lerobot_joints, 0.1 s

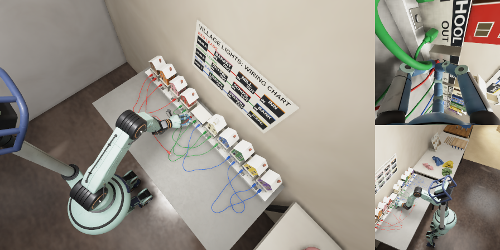R joints -13 51 108 31 -57 21, 651 50 61, 90 -23 -36, 18 -57 80, 2, tips 0 -13 145, 1 1 141, -9 8 145. Torso joints 285. Base. Camera 262 -276 1247, 27 23 -93, 74 -67 5
{"j1.pos": -13.0, "j2.pos": 51.0, "j3.pos": 107.5, "j4.pos": 31.3, "j5.pos": -56.7, "j6.pos": 20.8, "grip.pos": 1, "thumb_x.pos": 0.0, "thumb_y.pos": -13.5, "thumb_z.pos": 145.2, "index_x.pos": 1.4, "index_y.pos": 1.3, "index_z.pos": 140.9, "middle_x.pos": -8.9, "middle_y.pos": 7.7, "middle_z.pos": 144.7, "t1.pos": 285.1, "forward.pos": 0.0, "left.pos": 0.0, "turn_left.pos": 0.0}

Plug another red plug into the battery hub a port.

{"j1.pos": -12.6, "j2.pos": 51.8, "j3.pos": 105.4, "j4.pos": 31.3, "j5.pos": -55.7, "j6.pos": 20.3, "grip.pos": 7, "thumb_x.pos": 0.0, "thumb_y.pos": 5.8, "thumb_z.pos": 134.7, "index_x.pos": -14.1, "index_y.pos": -7.6, "index_z.pos": 128.1, "middle_x.pos": 14.3, "middle_y.pos": -8.2, "middle_z.pos": 126.7, "t1.pos": 285.1, "forward.pos": 0.1, "left.pos": -0.1, "turn_left.pos": 0.0}
